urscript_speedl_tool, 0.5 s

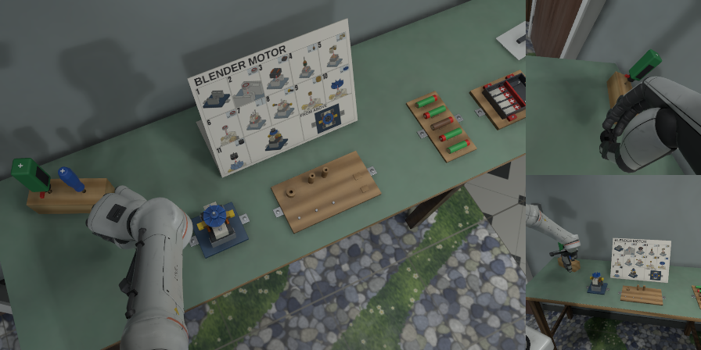R -309 998 275, -4 100 4, -89 -5 45, 19, tips 22 46 176, 34 86 178, 8 87 177, -14 60 79, -31 59 72. Base. Camera 1928, 0 92 40, 100 0 0

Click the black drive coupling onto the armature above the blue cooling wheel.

speedl(in_tool([-0.142, -0.151, -0.084, 0.02, -0.02, 0.16]), a=5)
rq_move(247)
set_thumb([0.000, 0.000, 0.000])
set_index([0.000, 0.000, 0.000])
set_middle([0.000, 0.000, 0.000])
set_ring([0.000, 0.000, 0.000])
set_little([0.000, 0.000, 0.000])
set_base([0.000, 0.000, 0.000])
